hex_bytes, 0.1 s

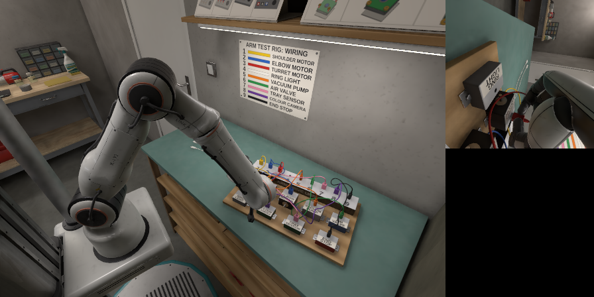R 76 657 689, 47 54 70, -83 -1 56, 1, tips 25 51 155, 25 82 157, 9 64 89, -14 62 79, -32 59 72. Base. Camera 731, -4 60 80, 100 7 0

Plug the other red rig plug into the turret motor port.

806806808800800800FFF800800800800800800800800800800800800800800800800800800
